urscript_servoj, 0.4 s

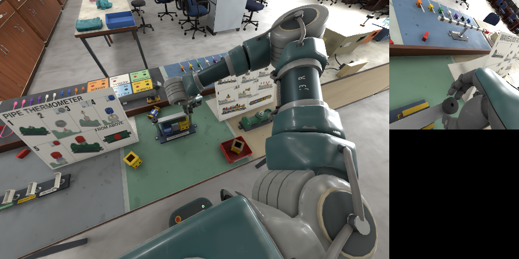R joints 107 40 -126 115 -119 85 -50, 519 -184 168, 0 0 -100, 63 -78 0, 35, tips 15 22 124, 24 72 126, 7 72 125, -10 40 66, -21 39 60. Torso joints 793. Base. Head -24 57. Camera 118 -31 651, 49 -22 -84, -41 -91 0
servoj([1.8666, 0.6976, -2.1919, 2.0026, -2.0797, 1.4784, -0.8661])
rq_move(163)
set_thumb([0.015, 0.022, 0.124])
set_index([0.024, 0.072, 0.126])
set_middle([0.007, 0.072, 0.125])
set_ring([-0.010, 0.040, 0.066])
set_little([-0.021, 0.039, 0.060])
set_torso([0.793])
set_base([0.000, 0.000, 0.0000])
set_head([-0.4199, 1.0005])

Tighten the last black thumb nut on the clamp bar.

servoj([1.8876, 1.0001, -2.2242, 2.1048, -2.3314, 0.9328, -1.7179])
rq_move(162)
set_index([0.024, 0.073, 0.125])
set_middle([0.006, 0.072, 0.125])
set_base([0.000, 0.000, -0.0001])
